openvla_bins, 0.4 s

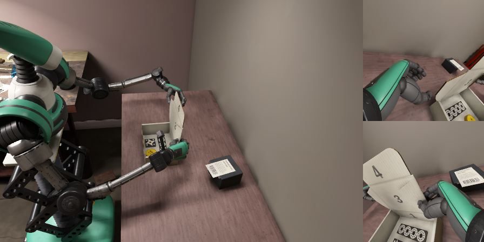R -20 96 1173, -16 -19 97, 99 -8 15, 0, tips 23 48 119, 20 61 125, 5 60 124, -12 59 121, -27 60 109. L -29 -90 1396, 5 94 -35, -100 1 -10, 42, tips 15 -19 124, 21 -76 125, 4 -75 125, -13 -76 122, -28 -78 110. Base. Camera 1805, 6 -78 -63

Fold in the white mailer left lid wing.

128 128 128 128 128 128 0 128 128 128 128 128 128 128 128 128 128 128 128 128 128 128 125 132 101 127 128 128 112 128 129 128 128 128 128 128 128 128 128 128 128 128 128 128 128 128 128
